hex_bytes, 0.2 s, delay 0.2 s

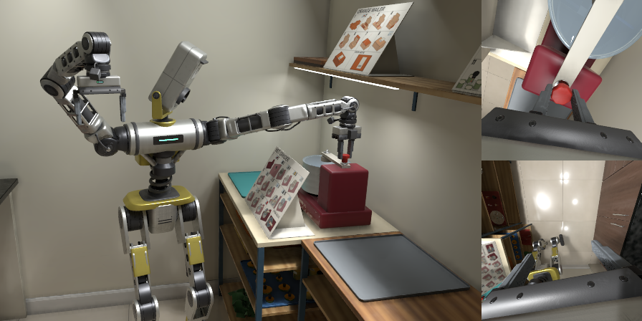R -396 231 1223, 0 100 0, -90 0 -43, 110. L 433 453 1697, 0 100 -1, 90 0 43, 36. Base. Camera 749, 1 27 96, 100 -2 0

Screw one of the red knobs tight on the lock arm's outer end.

8008008008008008000007F77FA801809805D6FC36800800800
